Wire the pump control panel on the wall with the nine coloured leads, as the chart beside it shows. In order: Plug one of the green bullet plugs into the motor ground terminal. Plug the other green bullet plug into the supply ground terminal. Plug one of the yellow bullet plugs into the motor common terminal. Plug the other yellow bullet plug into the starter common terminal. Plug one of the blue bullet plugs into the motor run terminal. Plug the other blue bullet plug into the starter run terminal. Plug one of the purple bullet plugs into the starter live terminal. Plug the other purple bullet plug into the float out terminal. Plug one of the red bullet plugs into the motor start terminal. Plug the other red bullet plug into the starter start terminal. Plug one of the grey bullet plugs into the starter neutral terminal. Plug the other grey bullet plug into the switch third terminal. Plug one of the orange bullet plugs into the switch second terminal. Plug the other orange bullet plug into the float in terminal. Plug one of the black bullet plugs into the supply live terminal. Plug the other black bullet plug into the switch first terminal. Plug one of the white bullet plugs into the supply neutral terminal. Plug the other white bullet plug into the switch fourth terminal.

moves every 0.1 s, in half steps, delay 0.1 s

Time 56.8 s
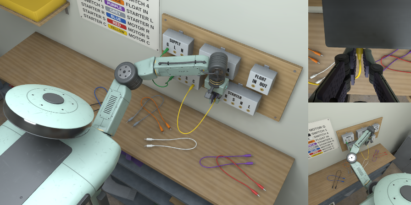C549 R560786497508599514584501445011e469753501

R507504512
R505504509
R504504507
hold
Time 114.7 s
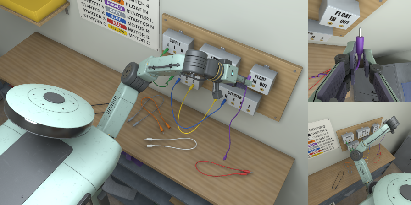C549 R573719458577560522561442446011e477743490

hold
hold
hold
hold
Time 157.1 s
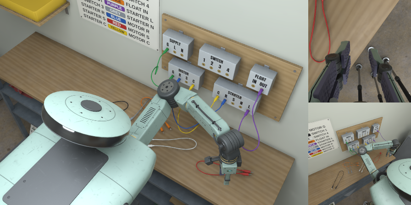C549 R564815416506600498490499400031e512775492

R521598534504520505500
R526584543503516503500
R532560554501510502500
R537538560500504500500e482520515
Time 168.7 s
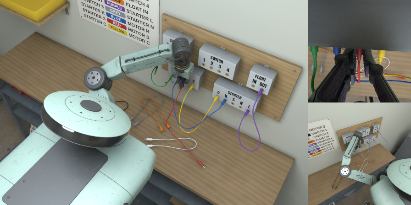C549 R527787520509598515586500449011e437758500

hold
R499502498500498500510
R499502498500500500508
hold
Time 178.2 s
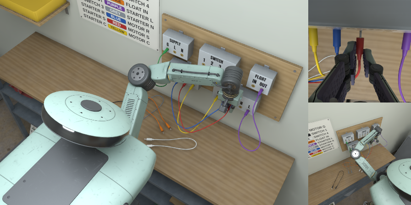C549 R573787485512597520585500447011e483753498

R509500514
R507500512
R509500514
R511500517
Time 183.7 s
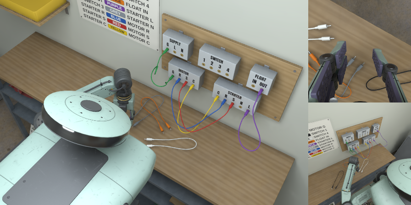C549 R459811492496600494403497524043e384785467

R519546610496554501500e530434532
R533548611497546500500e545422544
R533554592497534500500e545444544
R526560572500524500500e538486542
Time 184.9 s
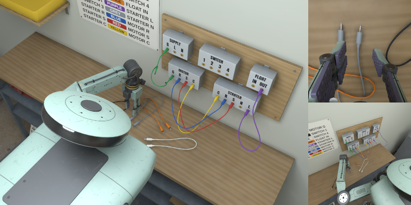C549 R466831522492599491424500565043e395775479

R502528499500510500500
R502546499500512500500
R503556497500514500500e498524504
R503552497500510500500
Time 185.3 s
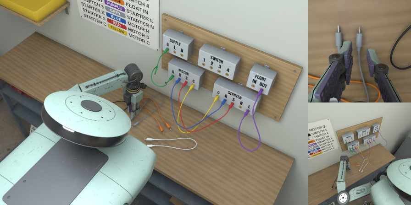C549 R466840522491599491429500571022e394780480

R502540499
R500524500
R500514500
R500506500
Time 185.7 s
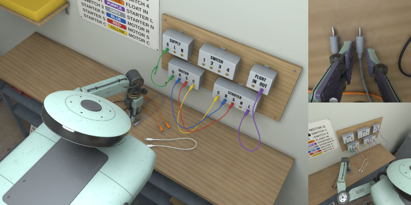C549 R466846522491599491431500572022e394783480

hold
hold
R500504500500500500478
hold
hold
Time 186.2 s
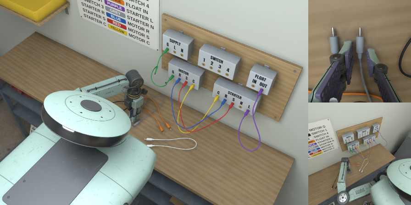C549 R467846521492599491431501572019e394783480

hold
hold
hold
hold
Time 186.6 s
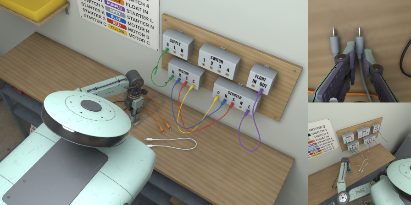C549 R467846521492599491431501572011e394783480

hold
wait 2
R497492500
R494480500
R495458497
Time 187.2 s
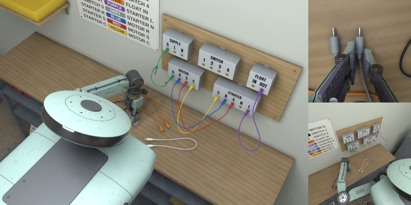C549 R466845521492599491431500572011e394783480

R495440497e499464493
R493426495e499456490
R493420495e502456490
R493412495500500500500e501458489
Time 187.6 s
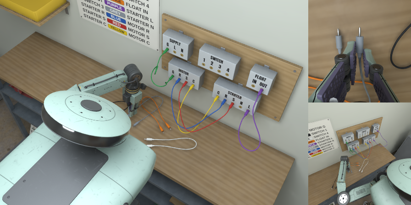C549 R465832521492599492431500572011e393774478

R495410497502500499500e500460487
R495412497506496495500e496462480
R495412497509494492500e491466474
R497410500514492488500e488470471
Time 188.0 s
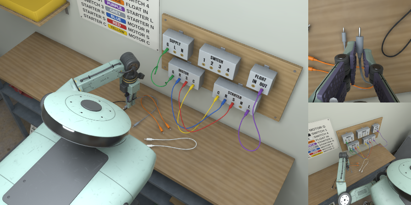C549 R464812520494600495429499571011e392766473

R501408502517490486500e488472471
R504406502517490486500e490474472
R505410503516492484500e493476477
R505410506517490483500e495478478
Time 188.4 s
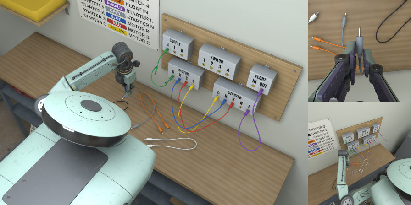C549 R464792520504600507425499566011e390760467

R505410506517490483500e498478479
R507410505516490484500e500476482
R507408505516490484500e503476485
R508414504516492484500e503478487
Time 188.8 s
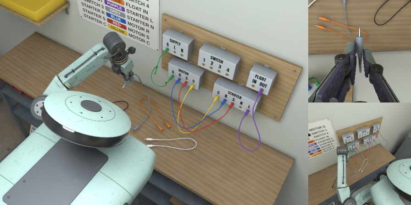C549 R465772521515597520420500560011e390755463

R508420504516492484500
R509428505511492485500e507500512
R509438505510494487500e510506521
R508444504509496489500e508496509
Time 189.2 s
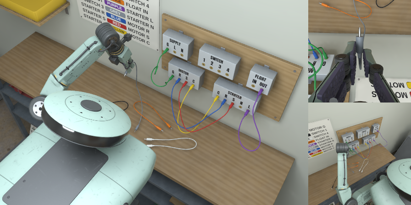C549 R467755522525592530417504556011e392754464

R508448501509496489500e507488499
R507460502506496492500e505494503
R505476503503496495500e506502510
R503488503503498497500e502504509
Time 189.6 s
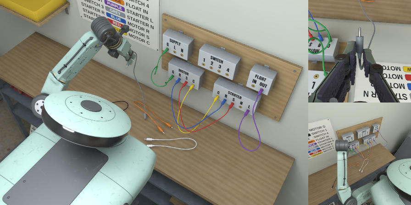C549 R469745522530588536416507553011e394752466

hold
hold
hold
hold
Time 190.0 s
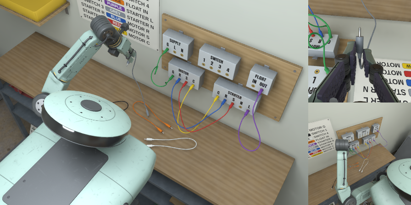C549 R469744522530588537415507553011e394752466

hold
hold
hold
hold
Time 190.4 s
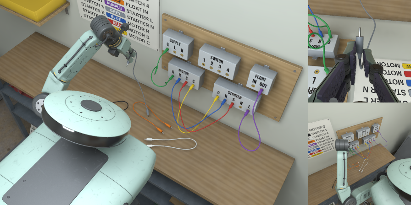C549 R469744522530588537415507553011e394752466

hold
hold
hold
hold
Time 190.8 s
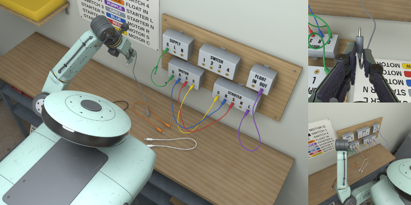C549 R469744522530588537415507553011e394752466

hold
hold
Re504514517
Re512530539
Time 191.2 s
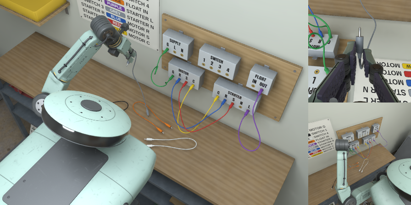C549 R469744522530588537415507553011e394753467

Re520538551
Re524540553
R500500497499498498500e520532543
R498500488496490495500e501506504
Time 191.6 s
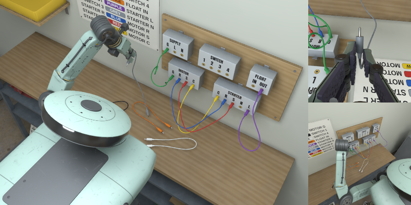C549 R469744522531588537415507553011e398762478

R498500476494478492500e477476460
R494500458487462485500e459456420
R492500447482450479500e458458413
R491500440478442474500e465472425
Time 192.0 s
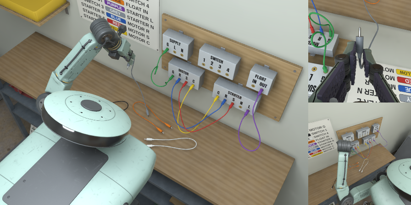C549 R468745516530588538407517533011e391755464

R494498437477440472500e475486445
R501500439474440472500e484492459
R512500446471442472500e493494480
R528498450464444470500e504496505
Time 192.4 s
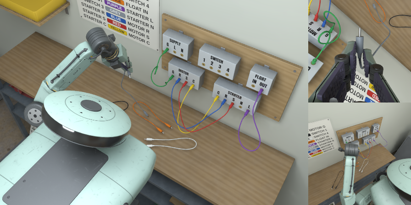C549 R467745503531588536409538485011e387752455

R542496457457448468500e513498525
R552498459453450469500e519502539
R556498461450450472500e522502542
R556496461450450474500e522500536
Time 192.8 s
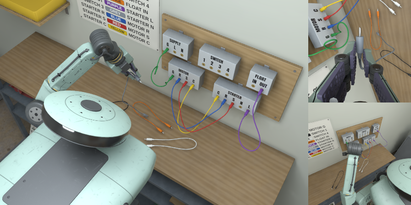C549 R477744493540589522433544440011e391752462

R560496463449448477500e522500536
R565498469452446480500e529502544
R573498475455442483500e538502552
R581500481460440487500e548496554
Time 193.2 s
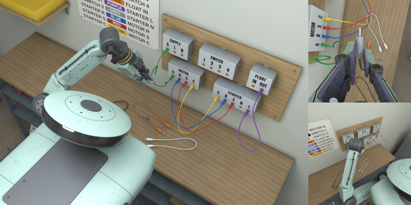C549 R490743486548587507470524407011e398752471

R586500488465440490500e554488551
R588500489467440491500e558484548
R589500488465438493500e566484547
R588500489464440491500e571488547
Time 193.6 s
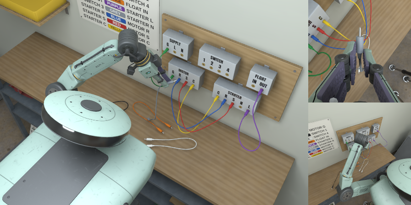C549 R509743483551586506516498401011e411748481

R585500489467444491500e571490544
R584504485466450497500e577488542
R580508477467460501500e581490537
R576512473470468504500e586498537
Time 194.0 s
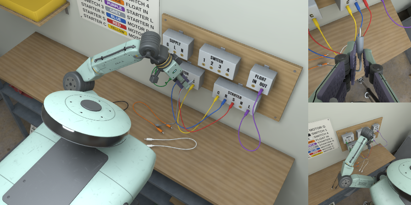C549 R527744480551586504551474418011e427746490

R574514469470474507500e595504538
R574516469471476509500e598508535
R571520469473478512500e594510528
R565530472481482511500e585510520
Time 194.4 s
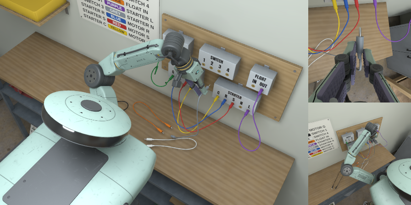C549 R544747473545589494568461438011e449746497

R554542478492488512500e573514515
R546554483500492513500e556510508
R540564485507496512500e540500501
R538568486510498512500e544506502
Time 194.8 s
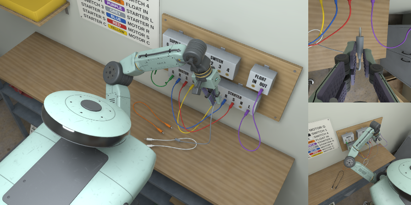C549 R555757468536593493577466446011e462748499

R537570488512498514500e558518506
R538570489512498514500e558518504
R539566496510498512500e548508498
R538558508506498508500e536506499
